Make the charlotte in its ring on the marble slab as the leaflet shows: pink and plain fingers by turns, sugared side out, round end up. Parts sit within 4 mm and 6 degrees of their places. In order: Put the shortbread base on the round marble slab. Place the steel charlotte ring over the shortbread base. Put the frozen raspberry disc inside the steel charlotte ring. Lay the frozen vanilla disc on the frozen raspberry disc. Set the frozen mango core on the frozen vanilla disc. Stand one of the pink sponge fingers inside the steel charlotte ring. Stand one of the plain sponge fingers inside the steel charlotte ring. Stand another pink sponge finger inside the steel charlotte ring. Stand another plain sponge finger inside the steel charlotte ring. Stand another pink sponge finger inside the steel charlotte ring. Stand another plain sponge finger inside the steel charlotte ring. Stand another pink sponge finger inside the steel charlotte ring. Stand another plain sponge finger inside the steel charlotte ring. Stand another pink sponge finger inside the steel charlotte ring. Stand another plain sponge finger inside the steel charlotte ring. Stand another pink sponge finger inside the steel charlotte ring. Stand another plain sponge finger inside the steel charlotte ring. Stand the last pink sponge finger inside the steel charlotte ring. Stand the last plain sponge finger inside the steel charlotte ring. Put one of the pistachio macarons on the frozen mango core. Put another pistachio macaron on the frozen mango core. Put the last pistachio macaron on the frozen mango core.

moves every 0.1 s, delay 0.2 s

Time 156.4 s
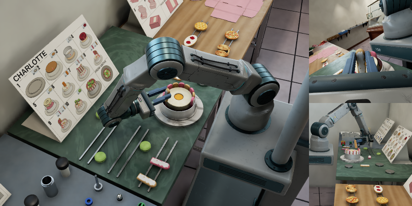C547 R512729478589500546545526414022e506655436

R499504501499502499500
R499510502499503499500
R500515503499503499500
R501517502500503500500
R500516501
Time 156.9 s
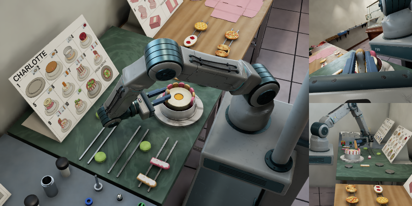C547 R512730478590499545543525413022e505657437

R498515500
R498516500500501500500
R500518500500502500500
R501517501
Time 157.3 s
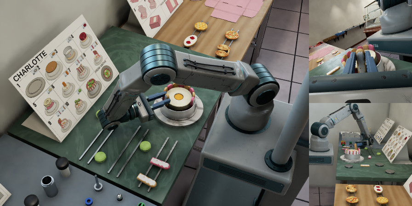C547 R511737479591499542541525412022e501662438

R501513501
hold
hold
R500500500
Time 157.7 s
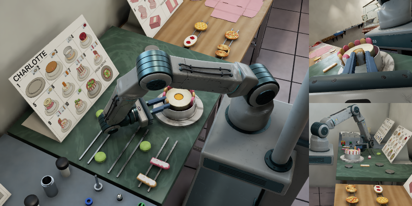C547 R511743479591499541540525412022e499668438

hold
R500500500500500500504
hold
hold
hold
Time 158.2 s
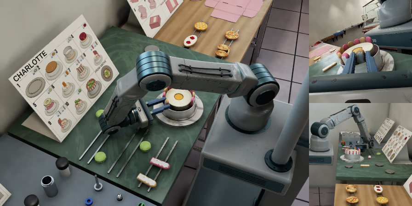C547 R511744479591499541540525412026e499668438

R500498500
R500495500
R500493501
R500494501e503495497
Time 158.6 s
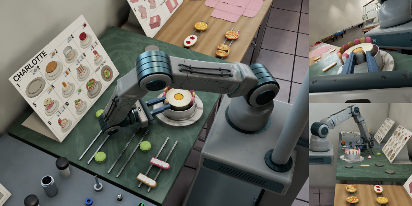C547 R511744479591499541540525412026e499668438

R500494501
R499494501
R499494503
R498495504
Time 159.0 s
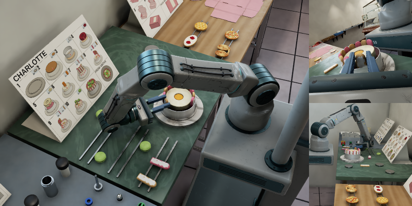C547 R511741479591499541540525412026e500666438

R499493504
R498489503
R497484502498499501500
R494484501496497502505
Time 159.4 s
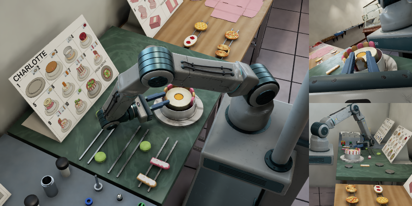C547 R511738480591499541540525412026e500665439

R486494503491493505500
R476507506486489508500
R467518508481486511500
R462525508478483513500
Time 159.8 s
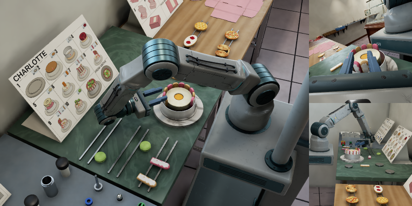C547 R507734482588507546544519412031e503659439

R459529508477480514500
R459530507478479514500
R462528506481480513500
R467526505484482511500
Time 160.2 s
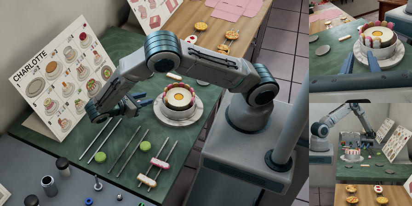C547 R491745485571538559563504422031e505655443

R475522504488486509500
R484517503492491506500
R492509501496495503500
hold
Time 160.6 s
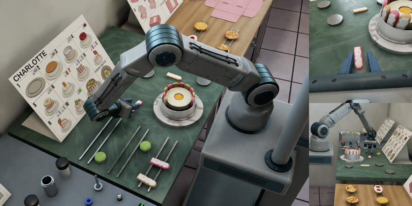C547 R479754487550559563579500438031e506652446

R500500500
hold
R500501500
R500507500
R500512500
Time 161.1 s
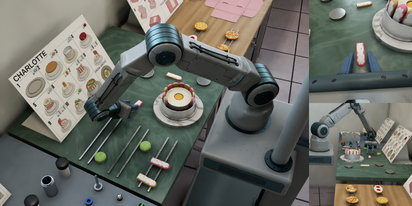C547 R478756487547561563580499441031e506652447

R500513501
R500510501
R500506500
hold
